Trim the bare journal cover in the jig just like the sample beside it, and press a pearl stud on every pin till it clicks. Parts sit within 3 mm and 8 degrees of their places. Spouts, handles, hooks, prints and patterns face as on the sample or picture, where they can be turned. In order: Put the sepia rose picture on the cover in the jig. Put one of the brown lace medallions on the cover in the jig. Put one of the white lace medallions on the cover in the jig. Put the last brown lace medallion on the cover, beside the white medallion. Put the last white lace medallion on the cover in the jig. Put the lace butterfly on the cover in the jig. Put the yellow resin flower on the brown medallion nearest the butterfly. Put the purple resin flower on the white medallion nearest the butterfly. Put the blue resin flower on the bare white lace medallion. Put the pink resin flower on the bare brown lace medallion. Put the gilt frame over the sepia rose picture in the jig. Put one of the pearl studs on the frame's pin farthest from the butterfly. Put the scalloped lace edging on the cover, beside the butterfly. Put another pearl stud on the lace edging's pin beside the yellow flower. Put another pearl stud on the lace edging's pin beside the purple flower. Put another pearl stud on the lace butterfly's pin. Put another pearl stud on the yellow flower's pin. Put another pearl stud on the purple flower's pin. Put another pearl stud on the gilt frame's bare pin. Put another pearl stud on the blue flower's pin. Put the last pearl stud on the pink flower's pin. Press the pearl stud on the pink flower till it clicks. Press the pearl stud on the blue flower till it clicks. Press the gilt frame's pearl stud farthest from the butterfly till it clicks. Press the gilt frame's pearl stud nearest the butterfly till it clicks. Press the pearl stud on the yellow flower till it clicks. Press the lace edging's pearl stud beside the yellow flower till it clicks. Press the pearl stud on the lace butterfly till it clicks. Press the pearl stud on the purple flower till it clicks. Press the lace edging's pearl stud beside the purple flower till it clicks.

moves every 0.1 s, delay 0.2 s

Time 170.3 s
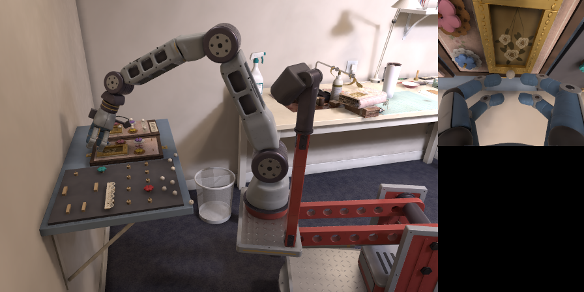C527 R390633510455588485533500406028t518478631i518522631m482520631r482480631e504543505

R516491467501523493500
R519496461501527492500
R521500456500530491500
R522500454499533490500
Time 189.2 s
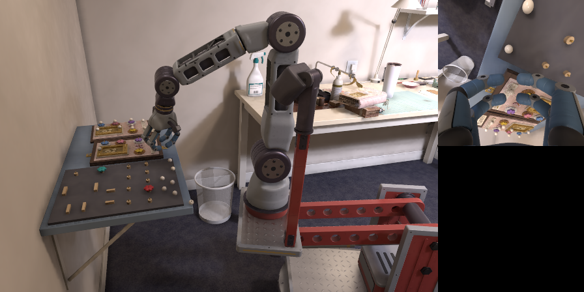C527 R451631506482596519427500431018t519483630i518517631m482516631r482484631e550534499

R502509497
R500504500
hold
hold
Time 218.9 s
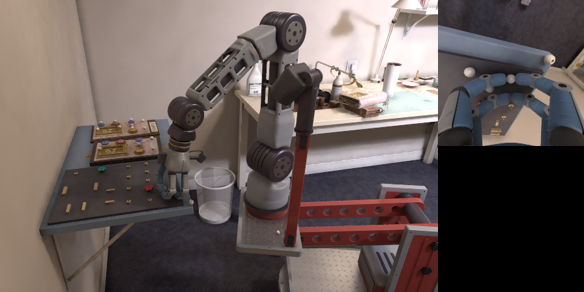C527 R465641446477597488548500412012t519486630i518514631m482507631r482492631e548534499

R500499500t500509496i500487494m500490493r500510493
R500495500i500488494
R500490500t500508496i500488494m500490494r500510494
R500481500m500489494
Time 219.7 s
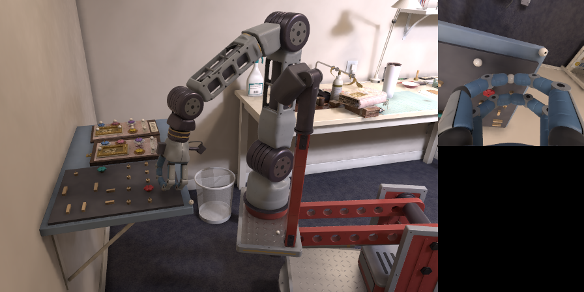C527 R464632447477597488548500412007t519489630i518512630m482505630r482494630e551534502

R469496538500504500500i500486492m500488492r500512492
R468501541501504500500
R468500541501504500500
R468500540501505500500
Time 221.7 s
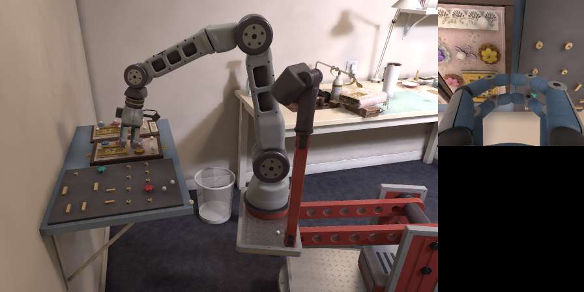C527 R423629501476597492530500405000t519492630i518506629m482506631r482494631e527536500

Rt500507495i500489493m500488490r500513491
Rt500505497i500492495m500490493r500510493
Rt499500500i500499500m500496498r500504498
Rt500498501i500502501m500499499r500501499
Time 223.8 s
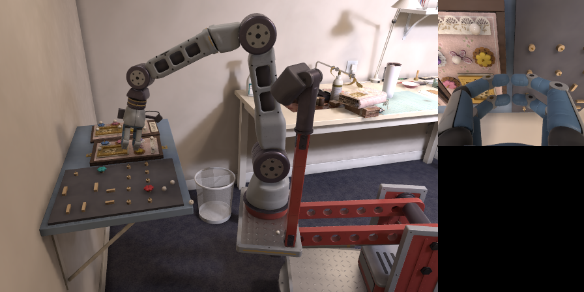C527 R426629497476597493527500404006t519489630i518510629m482512629r482488629e530535499

R535502466500509500500m500499500r500501500
R535502466499508499500
R535502466499508499500m500498500r500502500
R535502465500508500500
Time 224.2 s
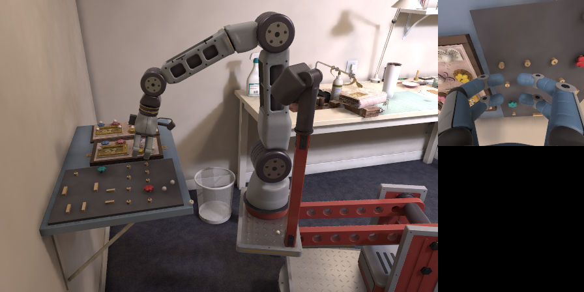C527 R439629485474597496517500401018t519483631i518517631m482520630r482480630e542534498

R533503466500508500500m500499500
R531504469499508499500t500501500r500501501
R524508477499507499500
R516512485500505500500m500499500r500501500
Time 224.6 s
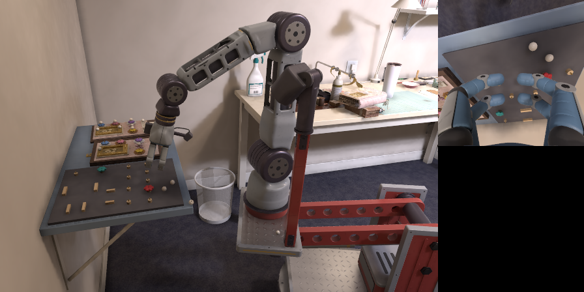C527 R453630470473596499505501400019t519483631i518517631m482518630r482482630e552534501

R508512492r500501500
R503509497m500499500
Rr500501500
hold
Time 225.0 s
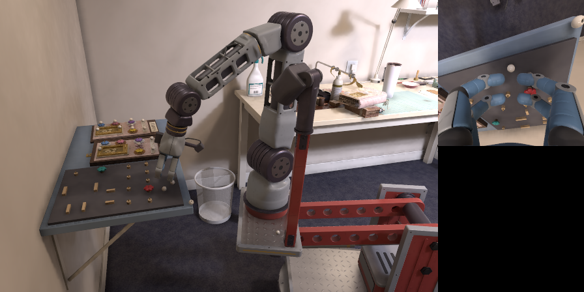C527 R460634463473596501497501400018t519483631i518517631m482517630r482483631e553534502

hold
hold
hold
hold
R500505500
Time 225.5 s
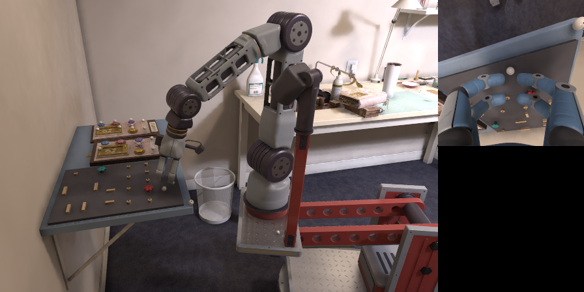C527 R461636463474596501498500400018t519484631i518517631m482517630r482483631e553534502

R500510500
R500510500
R500508500
R500506500
R500504500
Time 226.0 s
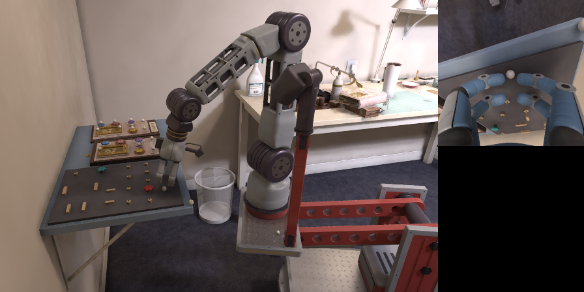C527 R460638463474596501498500400018t519484631i518517631m482517630r482483631e551534501

hold
hold
hold
R501501500t500503500i500496500m500497501r500504500
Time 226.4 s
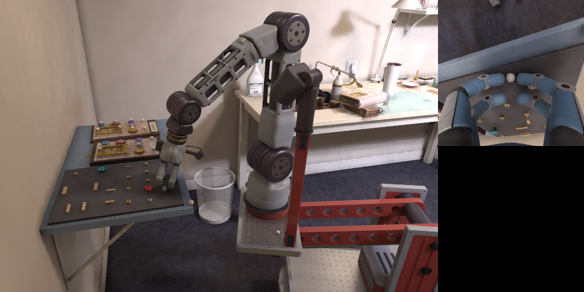C527 R460640463474596501498500400018t519484631i518517631m482517630r482483631e550534501

Rt500505500i500495500m500496501r500505500
Ri500495500m500495500r500505500
Rt500504500i500496500m500495500r500504500
Rt500500498i500497498m500497498r500502498
R500501500t500501498i500496497m500498498r500502498
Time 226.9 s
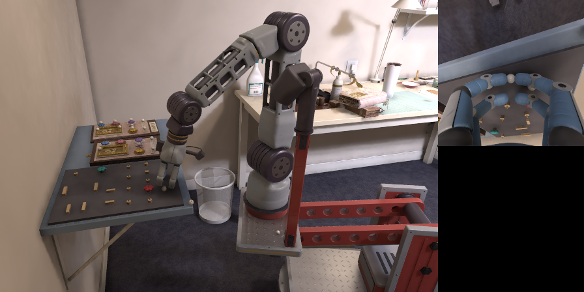C527 R461640463474596501498500400010t519488631i518513631m482513631r482488631e550534501

Rt500503498i500494497m500497498r500504498
Ri500495498
Ri500496499
hold
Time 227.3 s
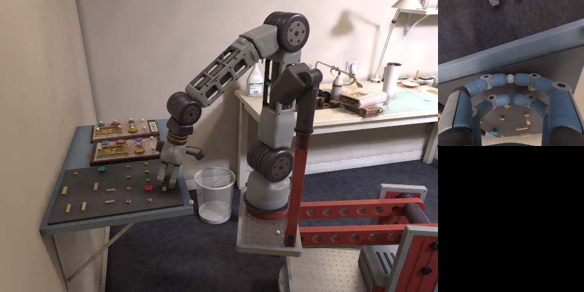C527 R461641463474596501498500400008t519488630i518512630m482509629r482492629e550534501

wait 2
R500495500
R500489500
R499481501
R497476504
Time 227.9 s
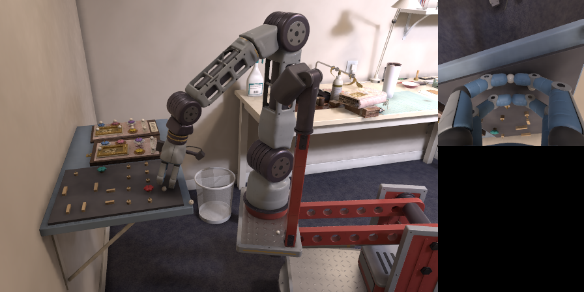C527 R461640463474597501498500400008t519488631i518512631m482508629r482493628e551534501

R487479518
R477488531
R471496540
R469499543500500500500
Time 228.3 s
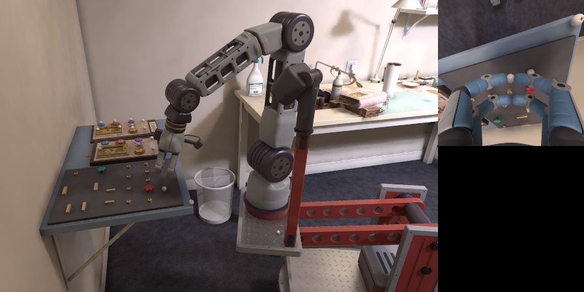C527 R459631466474596501498500400008t519488631i518512631m482508629r482493628e554534502

R468499544
R468500544
R468500544
R468501543
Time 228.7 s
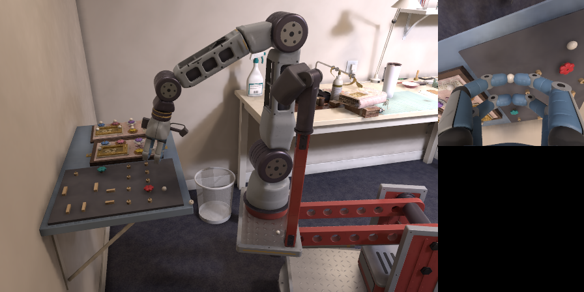C527 R446630484475597500498499400008t519488631i518512631m482508629r482493628e548534499

R470501541
R472501538
R477502531
R483504524
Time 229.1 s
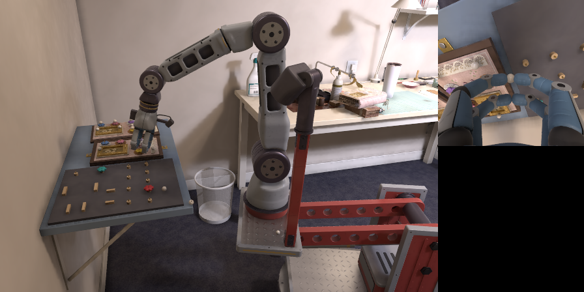C527 R433630502475597500498499400008t519488631i518512631m482508629r482493628e537534499

R490505514
R495504506
R499503501
hold
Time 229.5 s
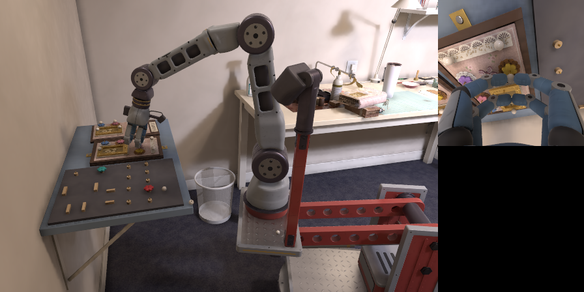C527 R426632513475597500498500400008t519488631i518512631m482508629r482493628e529536501

hold
hold
hold
R500501500
R499503500
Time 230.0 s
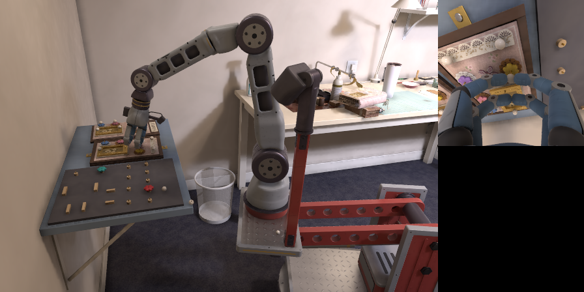C527 R425633513474597501498500400008t519488631i518512631m482508629r482493628e528536501

R499505500
R499505500
R499505500
R500505500
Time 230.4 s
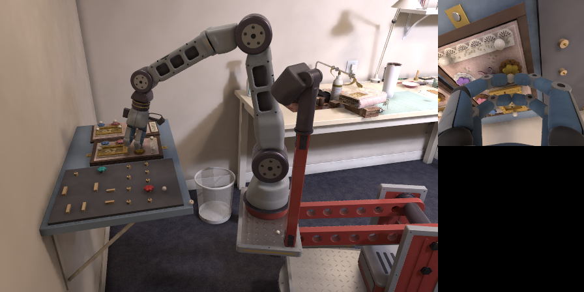C527 R425634513474597501498500400008t519488631i518512631m482508629r482493628e527536501

R500505500
R500504500
R500504500
R500500500
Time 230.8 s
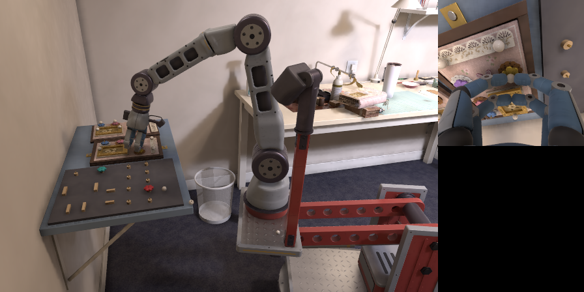C527 R425636513474597501498500400008t519488630i518512630m482508629r482493628e526536501

hold
hold
hold
hold
hold
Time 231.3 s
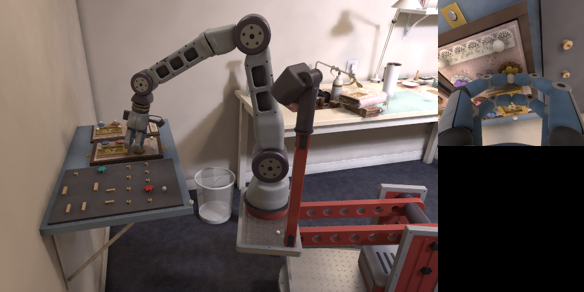C527 R425636513474597501498500400008t519488630i518512630m482508629r482493628e526536501

R500500500t500501500i500497499
R500499500t500501500i500499500
Rt500499500i500501500m500501500r500499500
hold
Rt500499499i500501499m500502500r500498500
Rt500499500i500501500m500502500r500498500
Rt500496500i500504500m500504500r500496500
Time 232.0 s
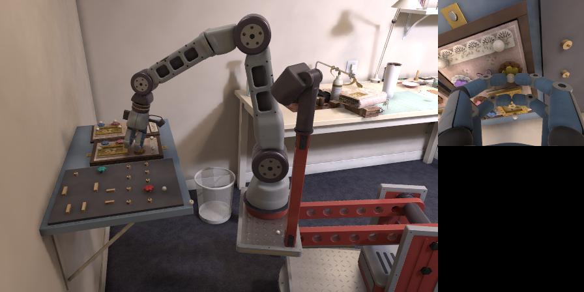C527 R425636513474597501498500400011t519487631i518513631m482509629r482492628e527536501

hold
R500499500t500498500i500502500m500504501r500495501
R500497500m500504502r500495502
R500492500
